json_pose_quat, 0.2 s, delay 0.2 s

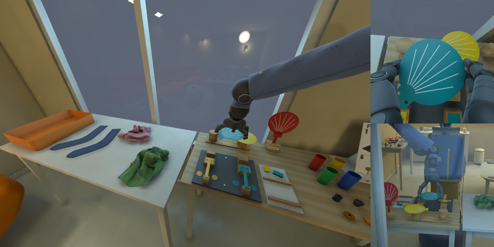R 825 -19 149, 55 1 -83, 3 -100 1, 144, tips 0 -85 177, 15 82 178, -15 81 178. Camera 141 28 579, 81 30 -50, 34 -94 0
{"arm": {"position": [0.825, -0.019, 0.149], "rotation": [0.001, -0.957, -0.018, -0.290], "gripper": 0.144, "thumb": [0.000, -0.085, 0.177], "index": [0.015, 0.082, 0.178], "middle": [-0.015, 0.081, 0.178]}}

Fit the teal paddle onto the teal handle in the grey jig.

{"arm": {"position": [0.799, -0.050, 0.143], "rotation": [0.050, -0.944, -0.164, -0.284], "gripper": 0.129, "thumb": [0.000, -0.079, 0.179], "index": [0.015, 0.077, 0.179], "middle": [-0.015, 0.077, 0.179]}}
